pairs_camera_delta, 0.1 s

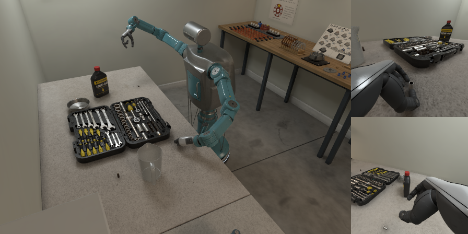R -358 -548 1938, 31 95 1, -86 29 -42, 21, tips 15 22 124, 15 72 125, 6 44 74. L 44 147 1449, -13 23 97, 99 -6 15, 13, tips 17 -27 107, 17 -67 108, 6 -43 74. Base. Camera 1807, 1 -82 -57

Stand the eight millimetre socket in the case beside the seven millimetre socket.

R: position x=+0 y=+0 z=+0 grip=-1 thumb thumb_x=+0 thumb_y=+0 thumb_z=+0 index index_x=+0 index_y=-1 index_z=+0 middle middle_x=+0 middle_y=+0 middle_z=+0 | L: position x=+0 y=+0 z=-1 rotation rx=-6.7 ry=+2.0 rz=+2.1 thumb thumb_x=+0 thumb_y=+1 thumb_z=+0 index index_x=+0 index_y=+0 index_z=+0 middle middle_x=+0 middle_y=+0 middle_z=+0 | base forward=+0 left=+0 turn_left=+0.0
